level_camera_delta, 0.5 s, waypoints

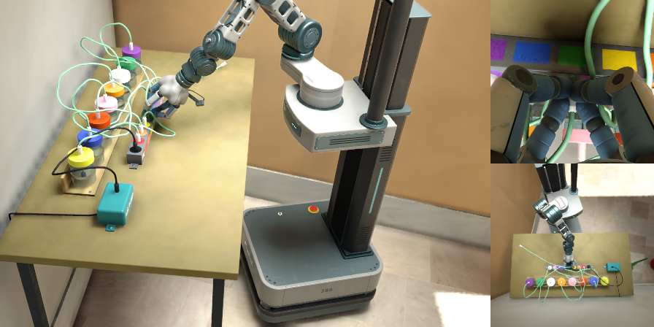R -247 986 1535, -64 77 4, -53 -41 -74, 12, tips 0 -12 155, 8 0 152, 0 18 157, -17 0 156. Base. Camera 1049, 4 61 79, 100 -6 0

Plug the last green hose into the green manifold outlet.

R491491499494500481519t500488503i523500506m500507501r489500501 B500500500
